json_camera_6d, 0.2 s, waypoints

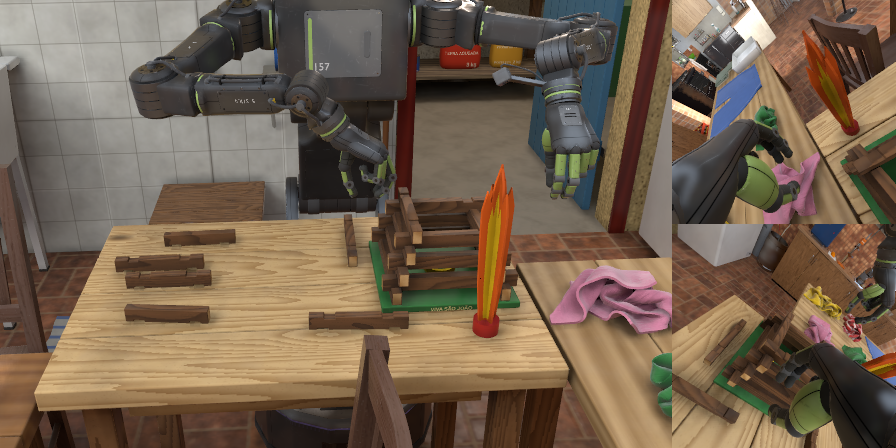R 55 -64 1346, 1 89 46, 100 -4 6, 29, tips 15 25 124, 23 69 125, 6 70 125, -10 41 64, -21 40 59. L 376 -65 1227, 1 88 47, -7 -46 88, 30, tips 15 -24 124, 24 -69 125, 6 -70 125, -10 -40 66, -22 -40 59. Base. Camera 733, -1 -89 -46
{"right": {"position": [0.055, -0.064, 1.346], "rotation": [-0.069, -0.459, 0.886, 0.998, -0.044, 0.055], "gripper": 0.029, "thumb": [0.015, 0.025, 0.124], "index": [0.023, 0.069, 0.125], "middle": [0.006, 0.070, 0.125], "ring": [-0.010, 0.041, 0.064], "little": [-0.021, 0.040, 0.059]}, "left": {"position": [0.376, -0.065, 1.227], "rotation": [-0.997, 0.043, -0.061, -0.074, -0.465, 0.882], "gripper": 0.030, "thumb": [0.015, -0.024, 0.124], "index": [0.024, -0.069, 0.125], "middle": [0.006, -0.070, 0.125], "ring": [-0.010, -0.040, 0.066], "little": [-0.022, -0.040, 0.059]}, "base": [0.000, 0.000, 0.000]}

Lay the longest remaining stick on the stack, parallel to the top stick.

{"right": {"position": [0.031, -0.058, 1.392], "rotation": [-0.071, -0.464, 0.883, 0.997, -0.042, 0.058], "gripper": 0.029, "thumb": [0.015, 0.025, 0.124], "index": [0.023, 0.069, 0.125], "middle": [0.006, 0.069, 0.125], "ring": [-0.010, 0.041, 0.066], "little": [-0.021, 0.039, 0.060]}, "left": {"position": [0.376, -0.065, 1.227], "rotation": [-0.997, 0.046, -0.059, -0.074, -0.461, 0.884], "gripper": 0.030, "thumb": [0.015, -0.025, 0.124], "index": [0.024, -0.069, 0.125], "middle": [0.006, -0.070, 0.125], "ring": [-0.010, -0.040, 0.065], "little": [-0.021, -0.040, 0.059]}, "base": [0.000, 0.000, 0.000]}
